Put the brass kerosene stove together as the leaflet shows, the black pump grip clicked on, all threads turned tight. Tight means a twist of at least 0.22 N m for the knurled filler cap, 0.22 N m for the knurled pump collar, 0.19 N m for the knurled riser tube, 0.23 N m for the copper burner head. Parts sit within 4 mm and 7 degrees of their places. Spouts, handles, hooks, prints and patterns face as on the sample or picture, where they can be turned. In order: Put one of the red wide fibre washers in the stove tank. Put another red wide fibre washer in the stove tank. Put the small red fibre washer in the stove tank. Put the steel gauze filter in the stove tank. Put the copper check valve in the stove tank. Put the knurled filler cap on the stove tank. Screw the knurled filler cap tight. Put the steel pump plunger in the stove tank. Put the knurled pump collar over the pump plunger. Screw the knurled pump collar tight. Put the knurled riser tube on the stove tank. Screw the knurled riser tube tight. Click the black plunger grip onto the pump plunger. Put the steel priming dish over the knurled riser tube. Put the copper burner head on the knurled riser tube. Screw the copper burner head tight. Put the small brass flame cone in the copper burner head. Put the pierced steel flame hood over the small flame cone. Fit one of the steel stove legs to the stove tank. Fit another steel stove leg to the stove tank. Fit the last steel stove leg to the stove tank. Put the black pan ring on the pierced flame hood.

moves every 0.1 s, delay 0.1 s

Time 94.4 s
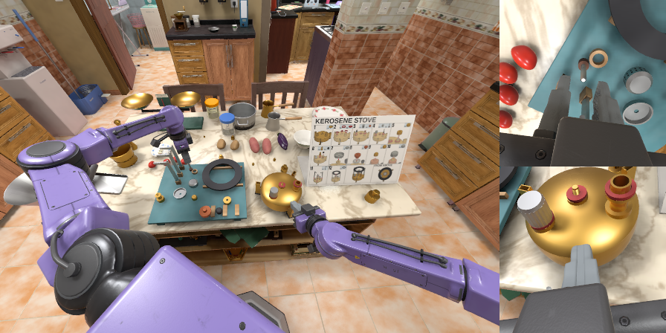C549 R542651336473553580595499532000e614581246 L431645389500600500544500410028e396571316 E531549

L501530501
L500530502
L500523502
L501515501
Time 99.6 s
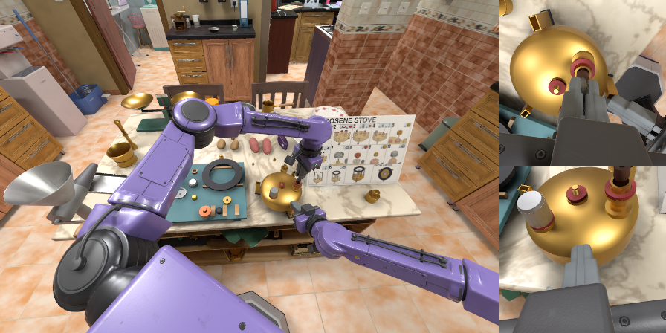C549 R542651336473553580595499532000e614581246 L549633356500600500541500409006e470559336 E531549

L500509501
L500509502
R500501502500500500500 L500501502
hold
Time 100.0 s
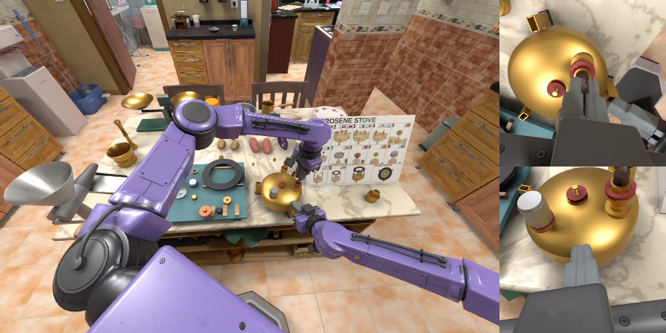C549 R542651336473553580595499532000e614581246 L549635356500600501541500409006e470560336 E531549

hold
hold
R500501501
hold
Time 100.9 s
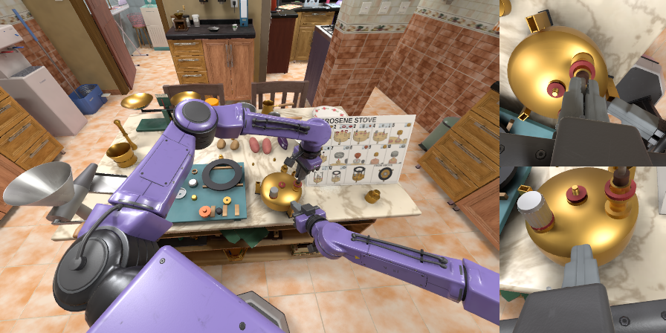C549 R542651336473553580595499532000e614581246 L549635356500600500541500409006e470559336 E531549

L500517501
L500517501
L500516501
hold
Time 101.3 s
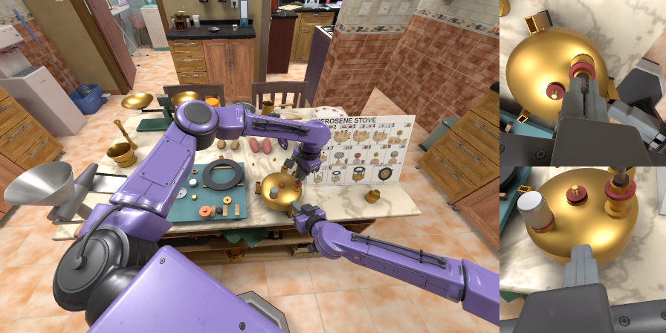C549 R542651336473553581595499532000e614582246 L549637356500600501541500409006e471560336 E531549

hold
hold
hold
L500514500
L500517500
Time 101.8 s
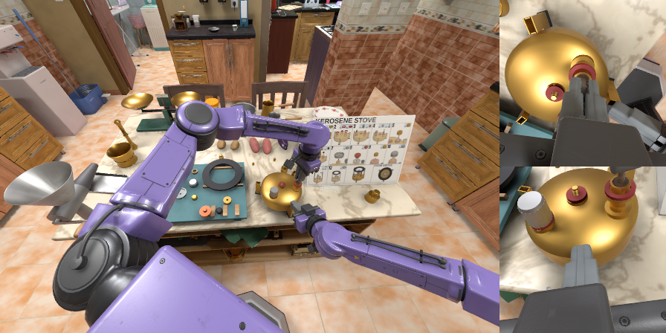C549 R542650336473552581595499532000e614582246 L549637356500600501541500409006e471561336 E531549

L500520500
L500520500
L500518500
hold
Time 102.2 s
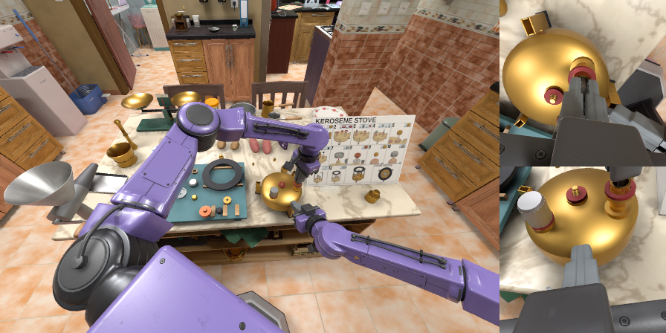C549 R542650336473553581595499532000e614582246 L549640356500600501541501409006e471561336 E531549

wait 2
L500510501
L500507501
L500503501
L500500501499501500510e497502501
L500500500499501500509
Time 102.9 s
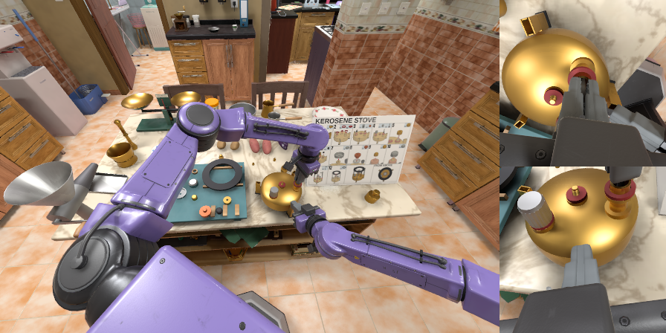C549 R542650336473552581595499532000e614582246 L549640356500600501541500409006e471561336 E531549

hold
L500498500
L500498500
L501491501
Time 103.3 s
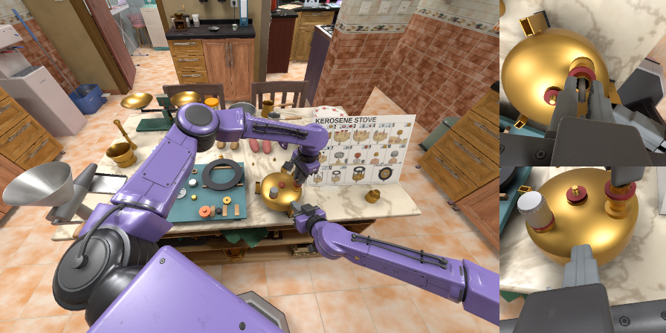C549 R542650336473553581595499532000e614581245 L549640355500600500541500409015e470562336 E531549

L500482501
L496470500500499500500
L490464499500497500504
L474469497500494500500e470481503
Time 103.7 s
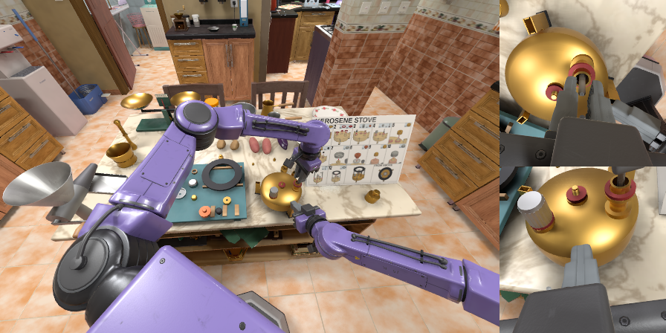C549 R542650336473553581595499532000e614581245 L549636355500600500541500409015e470560336 E531549

L458481495500491500504
L443497493499488500500
L435510492499487500503
L431519491499486501500e436500500
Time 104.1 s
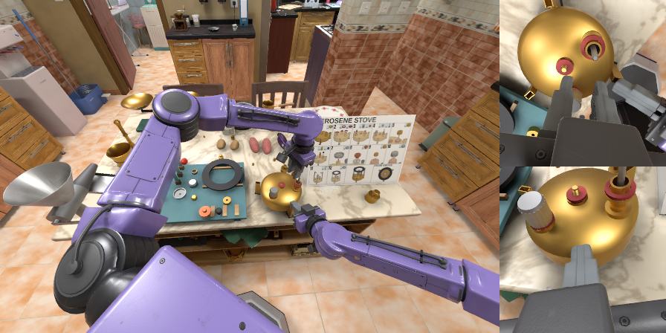C549 R541651336473553581595499532000e614581245 L541628354501600500546500411023e459554337 E531549

L430524491499485501504e436505497
L430526490499485501500e436509494
L430526490499485500504e437512490
L430526490500485500500e437515486
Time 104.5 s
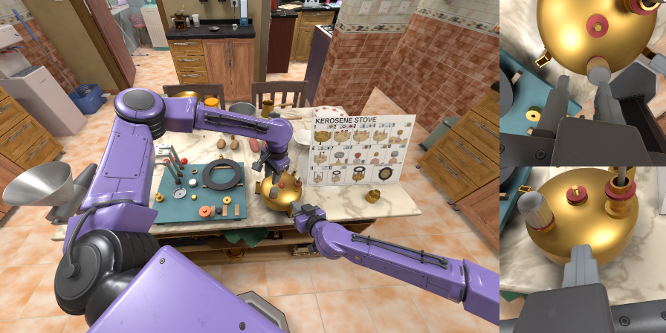C549 R542650336473553581595499532000e614581245 L521633352501600500558500419030e440554336 E531549

L430526490500485500503
L432526490500486501500
L434527490499486501503
L440528491499487501500
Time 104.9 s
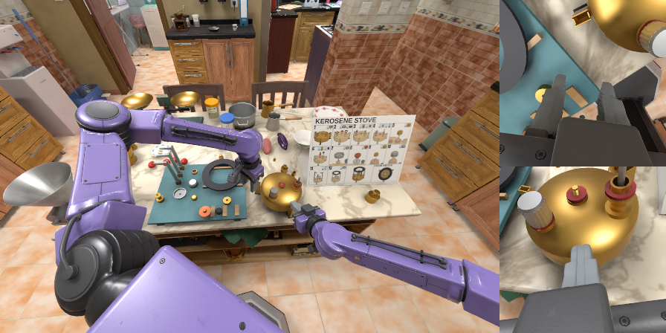C549 R542651336473553580595499532000e614581245 L498641349501600500571500430037e420559331 E531549

L447528493499489500500
L461526495500492500500
L474523496500495501500
L486516498500497501500
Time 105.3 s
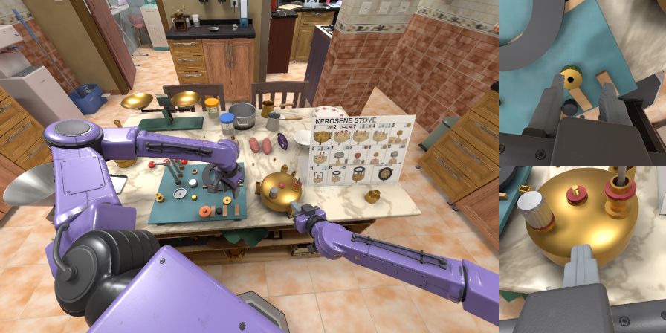C549 R542651336473553581595499532000e614581245 L481649347501600500579499439040e406565324 E531549

hold
hold
L499502500
hold
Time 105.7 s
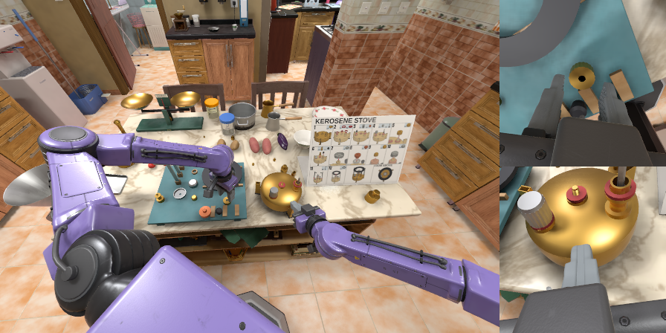C549 R542651336473553581595499532000e614581245 L478653346500600500581500441040e404567322 E531549

hold
L500510500
L500519500
L500526500
L500526501e509507507
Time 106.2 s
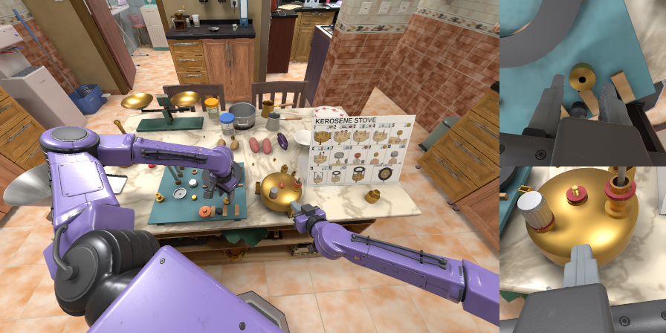C549 R542651336473553581595499532000e614582245 L478655346500600500581500441040e404567323 E531549

L500520501
L500513500
hold
hold
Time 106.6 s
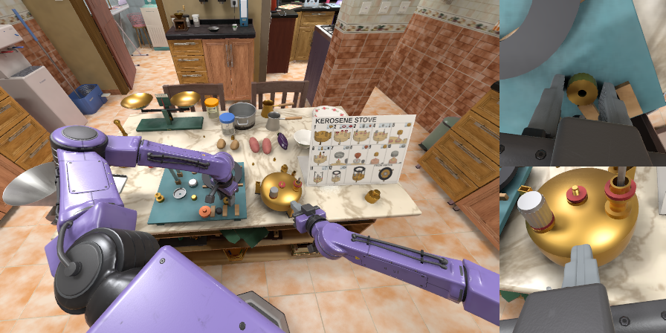C549 R542650336473553581595499532000e614581245 L478662346500600500581500441040e406568324 E531549

hold
L500501501500500500483
hold
hold
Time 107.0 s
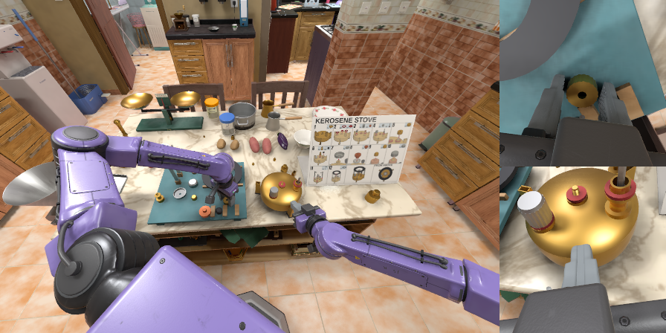C549 R542650336473553581595499532000e614581245 L478662346500600500581500441031e406568324 E531549

hold
hold
L500500500500500500490
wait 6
L500500500
hold
hold
hold
L500491500
L501481500500499500500
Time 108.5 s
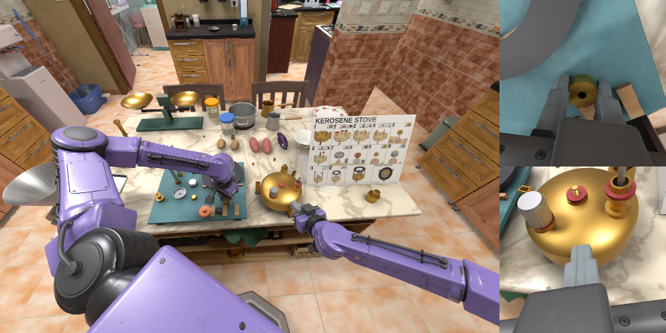C549 R542650336473553581595499532000e614581245 L477662346500600500581500441031e406568324 E531549

L506468501500496500500
L514460502500492500500
L528457505499483500500
L541459506499475500500
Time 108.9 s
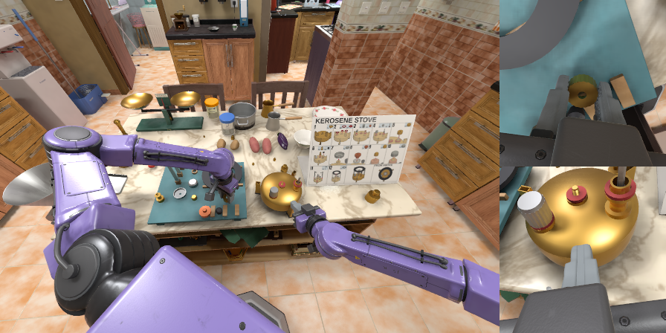C549 R542650336473553581595499532000e614581245 L479655346501600500583500444031e405567323 E531549

L553465508499467500500
L561470509500462500500e556471527
L565475509500459500500e562472525
L568478509500458500500e565475521
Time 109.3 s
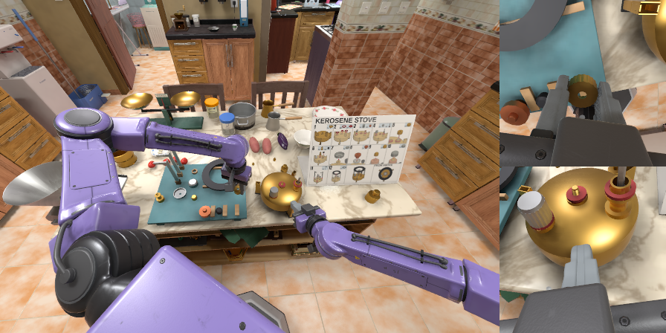C549 R542650336473553581595499532000e614581245 L492643348500600500595500469031e416559329 E531549

L568479509500457499500e568477516
L569479509500457499500e566477510
L568479509500457499500e567479505
L568479510500457499500e567482501
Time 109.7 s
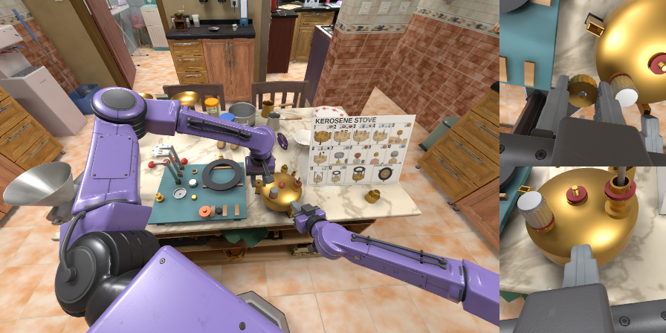C549 R542650336473553581595499532000e614581245 L512637350500600500599500513031e435551335 E531549

L568480510500457499500e567485497
L567481510501458499500e566489493
L563485509501461500500e563494490
L556490508501465500500
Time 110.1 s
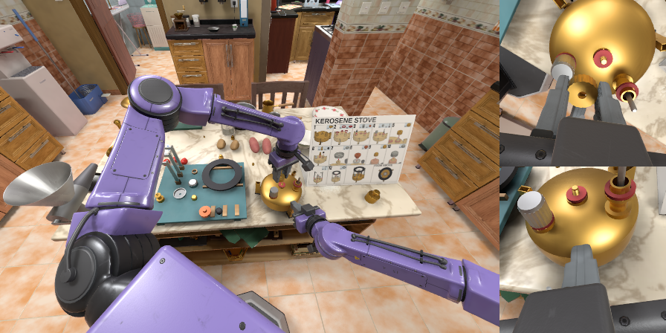C549 R542651336473553581595499532000e614581245 L532631353500600500584500554031e455546335 E531549

L544498507500473500500
L531505505500480499500
L517507504
L508505503
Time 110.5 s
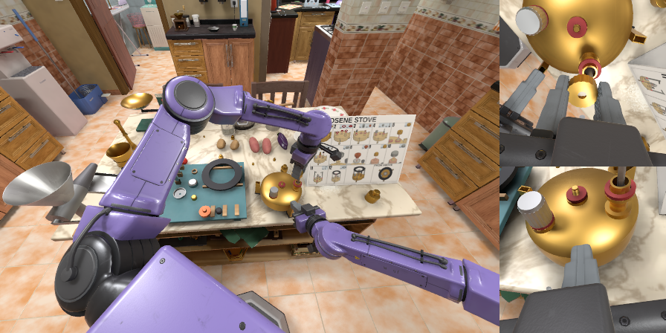C549 R541650336473553581595499532000e614581245 L547628354499600500563501578031e471546332 E531549

hold
hold
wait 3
L500502501
L500504502
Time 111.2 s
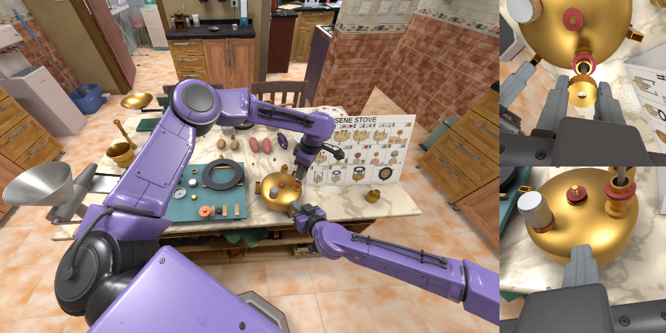C549 R542650336473553581595499532000e614581245 L549630355500600500559500581031e473547331 E531549

L500506502
L500507502
L500508501
L500508501
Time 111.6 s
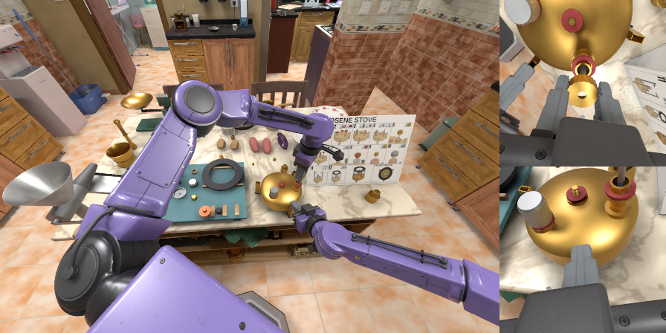C549 R542650336473553581595499532000e614581245 L549631355500600500559500581031e473548331 E531549

L500508501
L500508501
L500508501
L500508500
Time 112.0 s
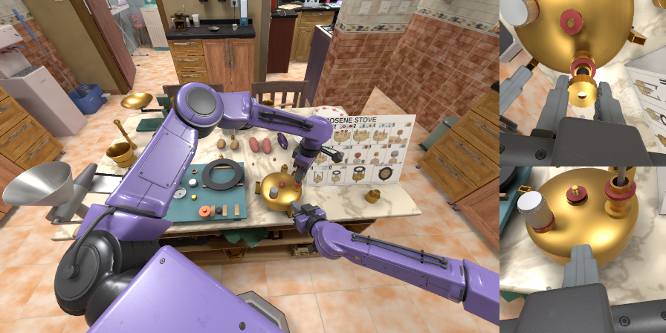C549 R542650336473553581595499532000e614581245 L549633355500600500559500581031e474549331 E531549

L500508500
L500508500
L500508501
L500508501
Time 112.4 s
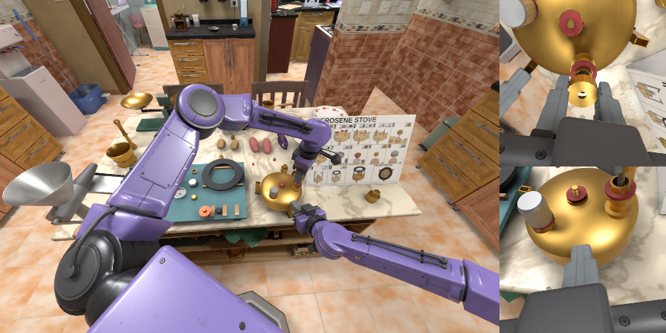C549 R542650336473553581595499532000e614581245 L549636355500600500559500581031e474549332 E531549

L500508501
L500508501e500506502
L500508500e500505502
L500507500e500505502
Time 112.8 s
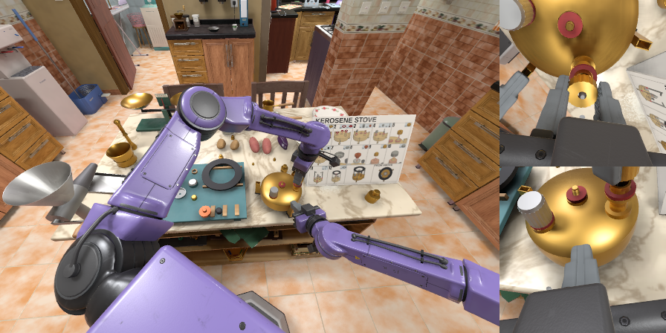C549 R542650336473553581595499532000e614581245 L549638355500600500559500581031e475551332 E531549

L500508500e501504501
L500508501e501505501
L500508501
L500508501
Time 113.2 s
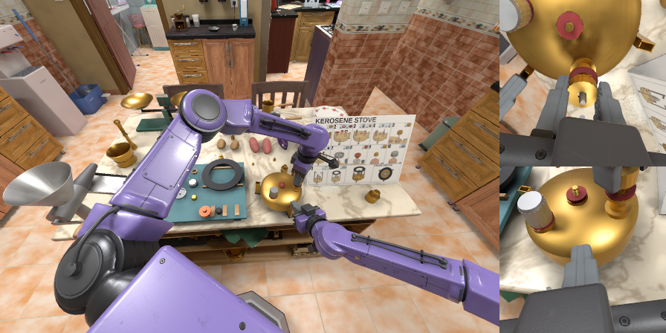C549 R542650336473553581595499532000e614581245 L549641355500600500559500581031e475552332 E531549

L500506500
L500505500
hold
hold
